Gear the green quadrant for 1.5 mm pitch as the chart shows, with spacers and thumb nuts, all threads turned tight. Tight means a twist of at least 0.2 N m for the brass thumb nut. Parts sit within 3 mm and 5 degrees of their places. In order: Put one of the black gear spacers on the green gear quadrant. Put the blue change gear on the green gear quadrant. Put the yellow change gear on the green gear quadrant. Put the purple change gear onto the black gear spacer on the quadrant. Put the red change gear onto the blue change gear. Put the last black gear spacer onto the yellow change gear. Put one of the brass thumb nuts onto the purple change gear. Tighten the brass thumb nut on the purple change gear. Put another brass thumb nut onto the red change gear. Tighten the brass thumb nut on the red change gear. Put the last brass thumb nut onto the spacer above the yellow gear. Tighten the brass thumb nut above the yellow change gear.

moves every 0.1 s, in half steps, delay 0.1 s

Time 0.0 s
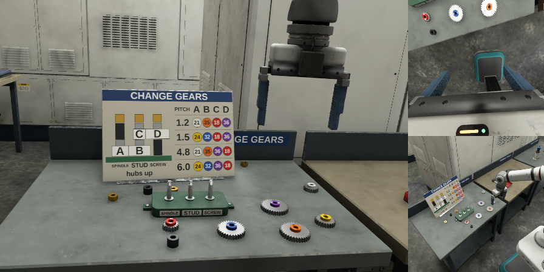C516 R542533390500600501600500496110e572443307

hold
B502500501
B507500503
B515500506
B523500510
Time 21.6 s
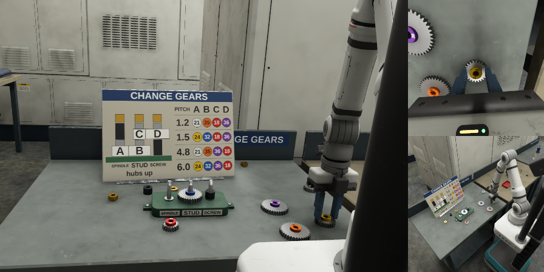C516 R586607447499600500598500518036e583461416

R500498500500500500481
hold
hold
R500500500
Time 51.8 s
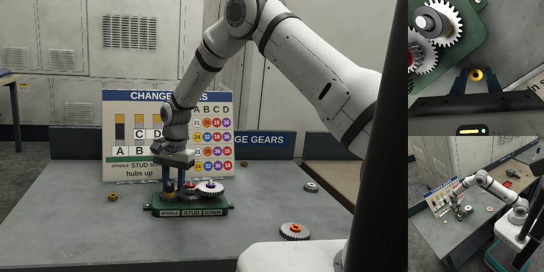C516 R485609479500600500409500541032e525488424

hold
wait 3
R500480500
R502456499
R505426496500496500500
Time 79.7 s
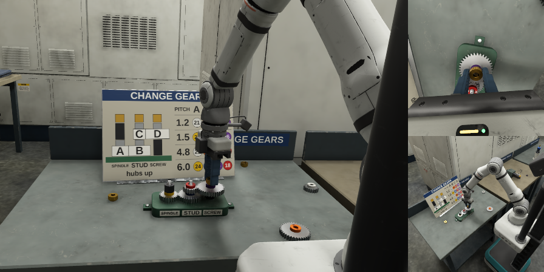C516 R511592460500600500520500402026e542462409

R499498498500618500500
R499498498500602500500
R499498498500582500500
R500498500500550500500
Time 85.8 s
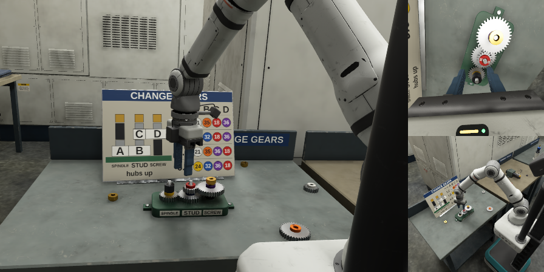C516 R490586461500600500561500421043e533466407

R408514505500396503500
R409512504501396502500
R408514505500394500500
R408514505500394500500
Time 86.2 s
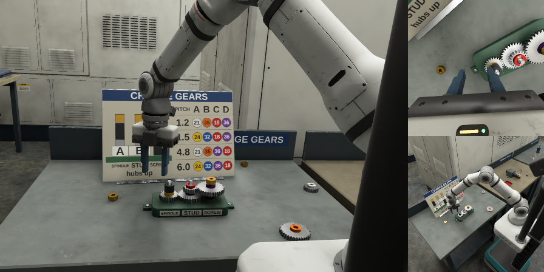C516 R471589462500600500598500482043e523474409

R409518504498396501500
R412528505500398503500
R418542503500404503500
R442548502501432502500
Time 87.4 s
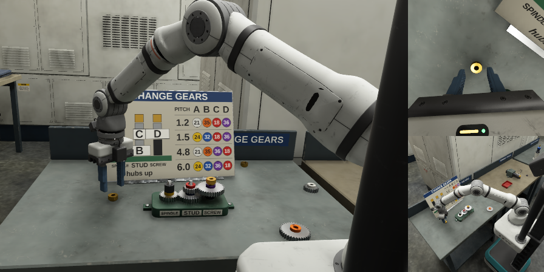C516 R444601464500600500564500577043e506496412

R502540499
R500534500
R500520500
hold
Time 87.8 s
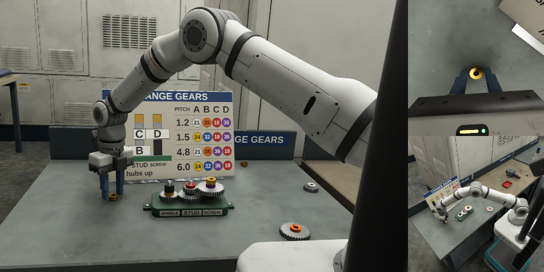C516 R445608464500600500564500577035e505499413

R500500500
R500498500500500500481
hold
R500500500
hold
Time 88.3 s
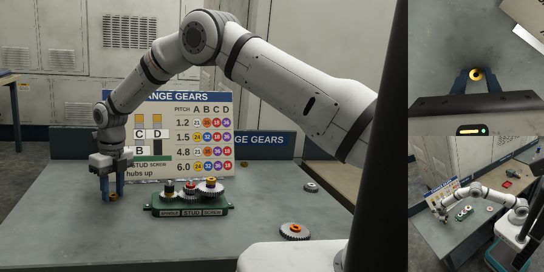C516 R444609464500600500564500577033e504500414

hold
hold
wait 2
R502480499
R502456499500498500500
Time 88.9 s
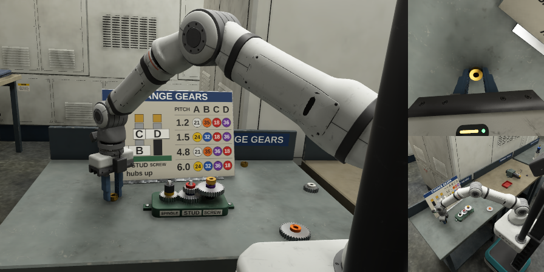C516 R445609464500600500564500577026e504500414

R507422500501488502500
R518406497500474500500
R536408496498446501500
R555424495498422501500
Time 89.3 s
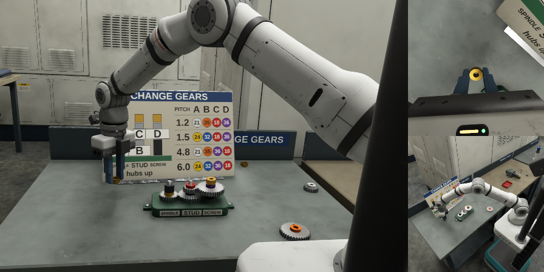C516 R447593463500600500554500584026e508491411

R567448493500406500500
R570468491500400500500
R570486491499396498500
R569494492500396500500
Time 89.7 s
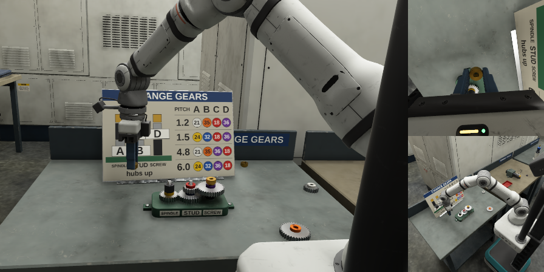C516 R460584462499600500492500600026e517478408

R571498493500398500500
R570498491500398500500
R570500491500398500500
R569500492500396500500
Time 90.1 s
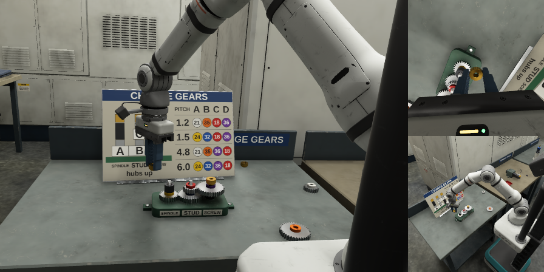C516 R474584460500600500429500570026e525471407

R571500493500396500500
R570500491500398500500
R569502492498400501500
R564504493500404500500
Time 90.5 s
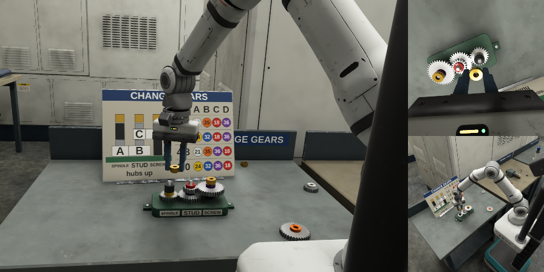C516 R488584459500600500400500506026e532465405

R551514495500426500500
R534520495500450500500
R515516497499476498500
R504506499
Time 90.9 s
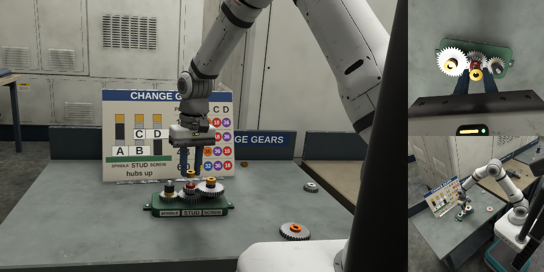C516 R498587458500600500408500461026e537462405

hold
hold
R500508500
R500514497
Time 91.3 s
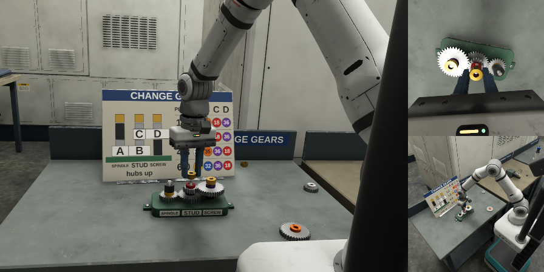C516 R498587458500600500408500460026e537463406

R500516497
R500510500
R500506500
hold
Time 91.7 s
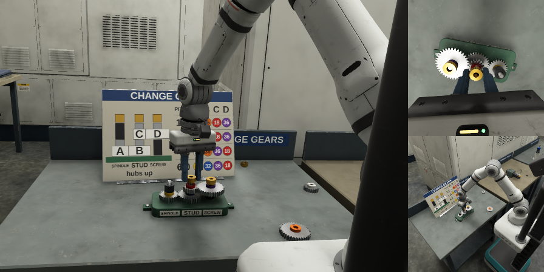C516 R498590458500600500408500460026e536464407

hold
R499502498500534500500
R499502498500570500500
R499502498500600500500
R499502498500614500500
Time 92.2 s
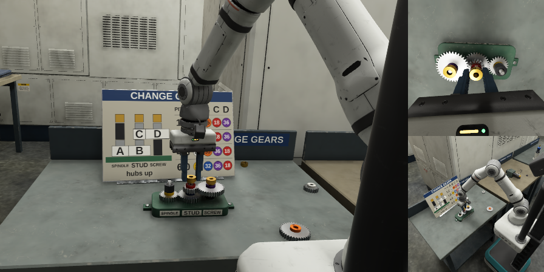C516 R498590458500600500402500481026e536464407

R499502498502620499500
R499502498502622499500
R500502500499622498500
R500502500499622498500
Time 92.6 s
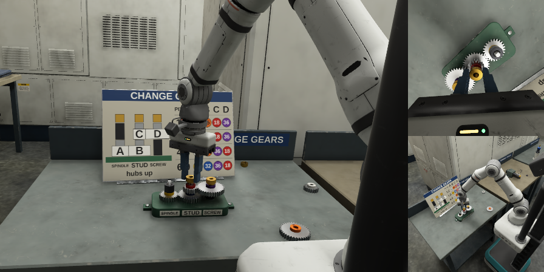C516 R497590458500600501418500557026e536464406

R500502500500620500500
R500502500500620500500
R500502500499620498500
R500502500499620498500
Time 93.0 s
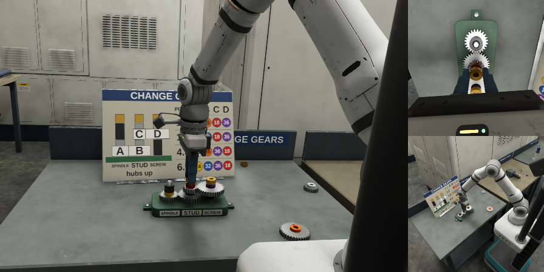C516 R497590458500600500487500599026e536464407

R500502500499620498500
R502502499500622500500
R502502499502622499500
R502502499500620497500
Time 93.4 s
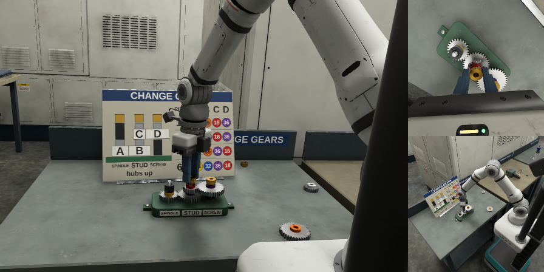C516 R497590458500600500565500576026e536464407

R502502499499620498500
R502502499500620500500
R500502497500620500500
R500502497499620498500
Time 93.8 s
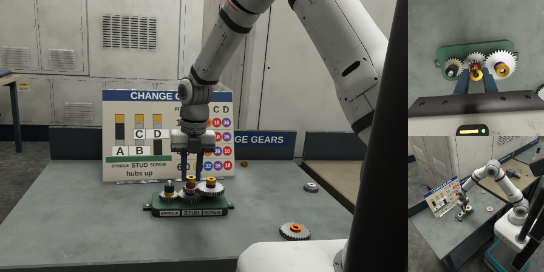C516 R498590458500600500600500503026e536464407

R500502497499620498500
R500502497500620500500
R500502497502620499500
R500502497499620498500
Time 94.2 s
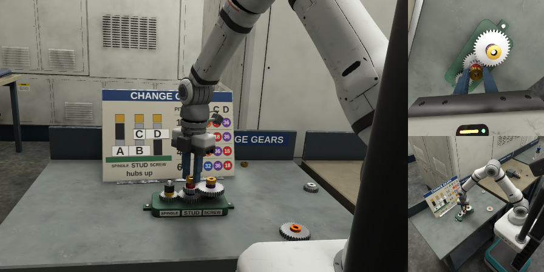C516 R498590458500600500570500428026e536464407

R500502497499620498500
R500502497500620500500
R500502497500610500500
R499502498500586500510
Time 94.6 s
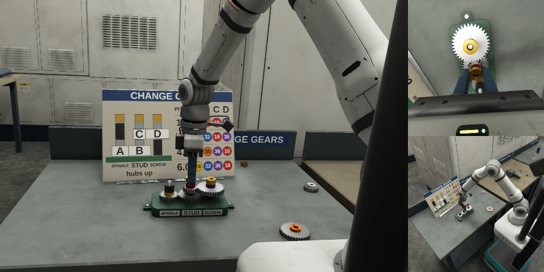C516 R498590458500600500494500400026e536464407

R499500498499522498508
R497500500500454500500
R497500500500406500500
R500500500500388500500
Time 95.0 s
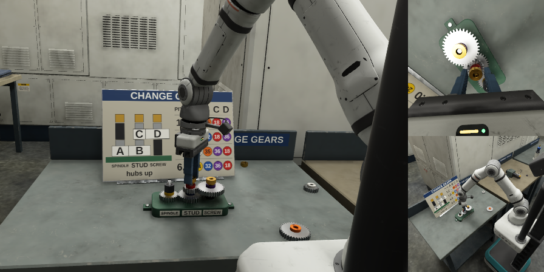C516 R498590458500600500481500402034e536464407

R500500500500382500500
R500500500498380501500
R500500500498380501500
R500498500498380501500
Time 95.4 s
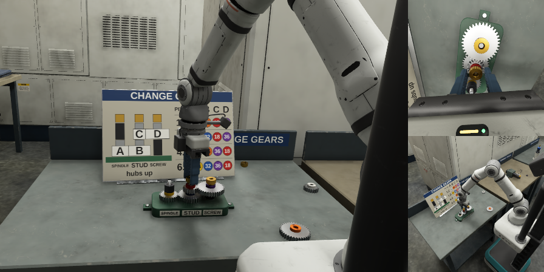C516 R497591458500600500550500413034e536464407

R500498500500380503500
R500500500501380502500
R502500499500380500500
R500500500500380500500
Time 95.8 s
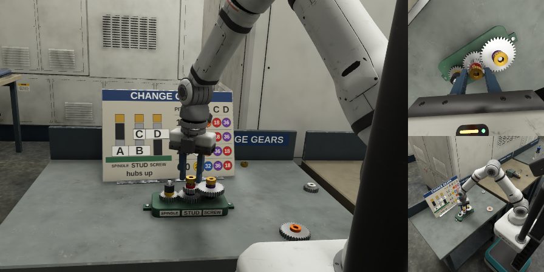C516 R498590458500600500598500479034e536464407

R500500500498380501500
R500500500498380501500
R500500500500380500500
R500500500500380500500
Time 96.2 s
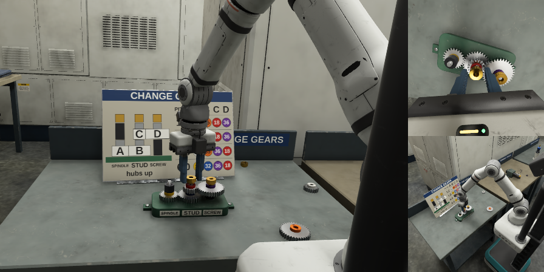C516 R498590458500600500581500558034e536464407

R500500500500380500500
R500498500498380501500
R500498500500380503500
R502500499500380503500
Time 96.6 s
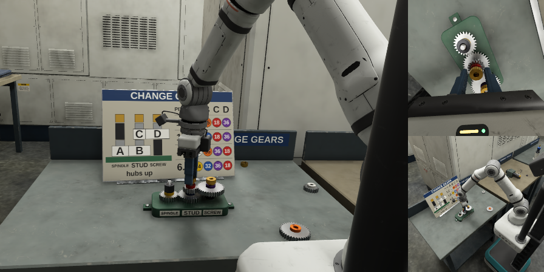C516 R498590458500600500512500599034e536464407

R502500499500378500500
R500500500500378500500
R498500501500380500500
R500500500500380503500
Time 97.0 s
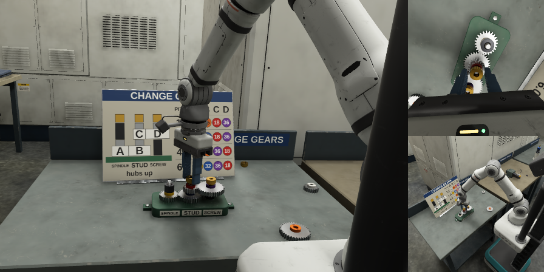C516 R498590458500600500434500575034e536464407

R500500500500380503500
R500498500500382500500
R500498500500392500500
R499500498500408500500
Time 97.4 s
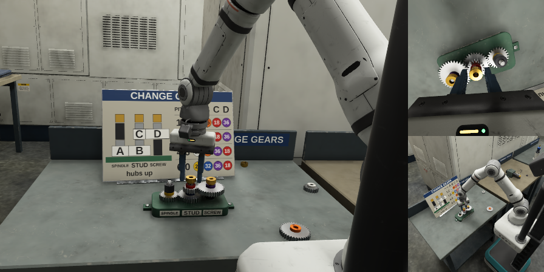C516 R498590458500600500400500502034e536464407

R502500499501444502500
R502500499500476500500
hold
hold
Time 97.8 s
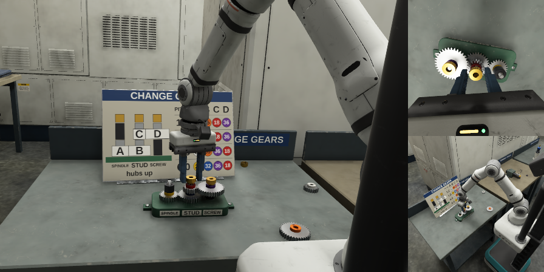C516 R498590458500600500409500459034e536464407

R500500500500536500483
R500500500500572500500
R500500500500602500500
R500500500502612499500
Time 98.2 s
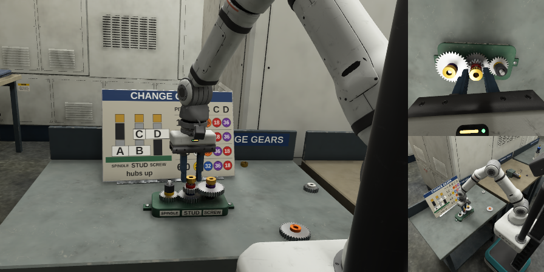C516 R498590458500600500402500481026e536464407

R500500500502618499500
R500500500502620499500
R500500500500622500500
R500500500500620500500
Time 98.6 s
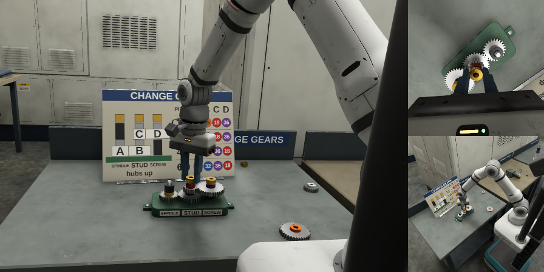C516 R497590458500600500418500557026e536464407

R502500499500620500500
R502500499499620498500
R502500499499620498500
R502500499500620497500
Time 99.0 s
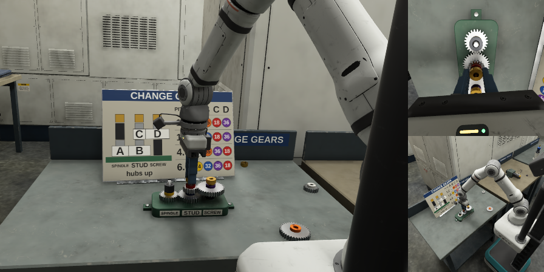C516 R497591458499600500487500599026e536464407

R502500499500620497500
R502500499499620498500
R500500497500620500500
R500500497500620500500
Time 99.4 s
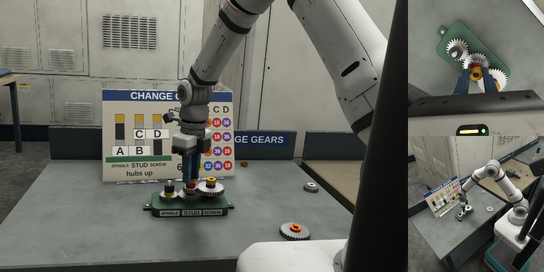C516 R497591458500600500565500576026e536464407

R500500497500620500500
R500500497499622498500
R500500497499622498500
R500500497499620498500
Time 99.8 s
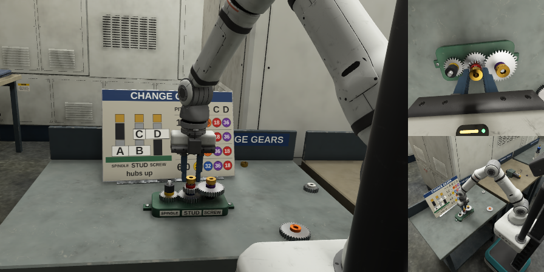C516 R498591458500600500600500503026e536464407

R500500497500620500500
R499500496500620500500
R498500497499620498500
R498500497499620498500
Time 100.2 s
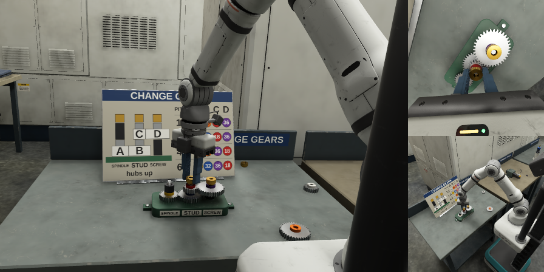C516 R498591458499600500569500428026e536464407

R499500498500620497500
R499500498500618500500
R499500498500610500500
R499500498500588500510
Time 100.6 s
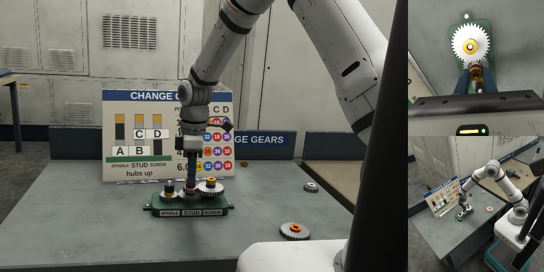C516 R498591458500600500494500400026e536464407

R499500498500522500508
R499500498500454500500
R499498498500406500500
R500498500500388500500
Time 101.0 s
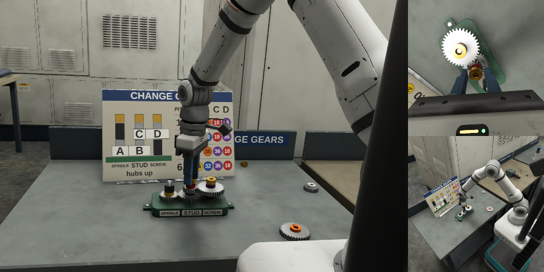C516 R498591458500600500481500402034e536464407

R500500500498382501500
R500500500498380501500
R500500500498380501500
R500498500501380502500
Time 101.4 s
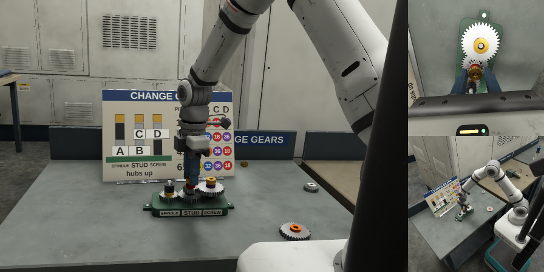C516 R498591458500600500550500413034e536464407

R500500500501380502500
R500500500498380501500
R500500500498380501500
R500500500500380500500
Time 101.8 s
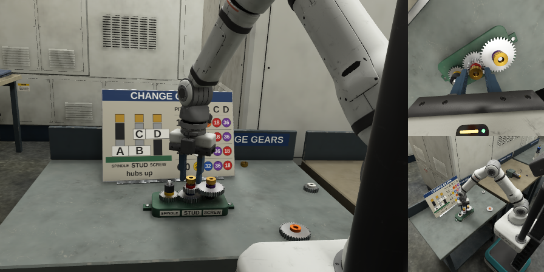C516 R498591458500600500598500479034e536464407

R500498500500380500500
R500500500500380500500
R500500500498380501500
R502500499498380501500
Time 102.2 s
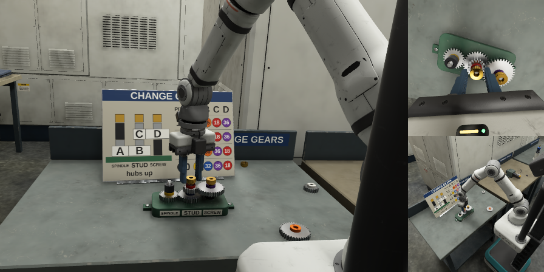C516 R497591458500600500581500558034e536464407

R500498500500380500500
R500500500501378502500
R500500500501378502500
R502500499498380501500
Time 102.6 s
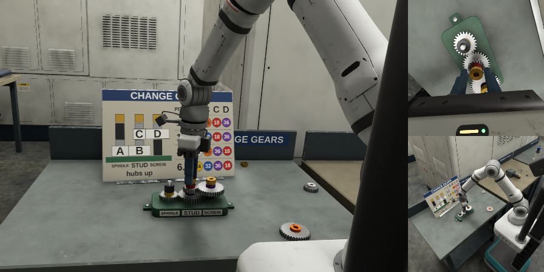C516 R497591458500600500501500600034e536464407

R500498500500380500500
R500500500500380500500
R500500500500380500500
R500500500498380501500
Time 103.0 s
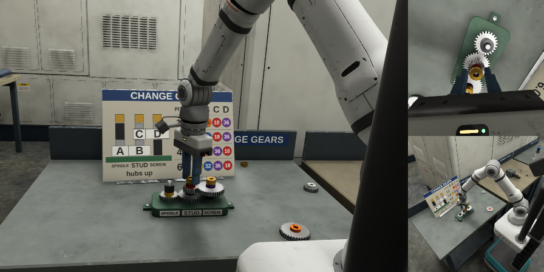C516 R498591458500600500434500575034e536464407

R500500500498380501500
R500500500500382503500
R500498500501392502500
R500498500500408500500
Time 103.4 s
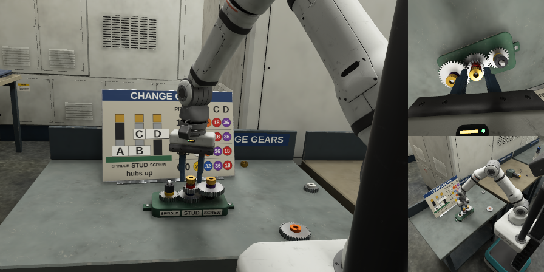C516 R498591458500600500400500502034e536464407

R500500500500442500500
hold
hold
hold
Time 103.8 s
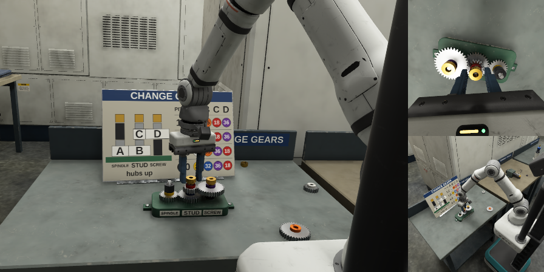C516 R498591458500600500409500459034e536464407

R502498499500536500483
R500498500500572500500
R500500500500600500500
R500500500500612497500
